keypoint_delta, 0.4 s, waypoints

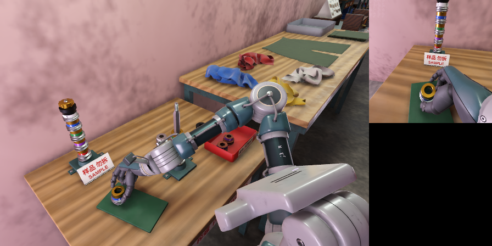R -216 579 468, -44 83 -35, -63 -1 78, 39, tips 15 10 124, 16 83 126, 6 44 74, -10 40 66, -21 39 60. Camera 619, -1 56 83, 100 1 0

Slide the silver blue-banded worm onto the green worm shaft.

R500515501502500496496500503t500500500i500500500m500500500r500500499l500500500
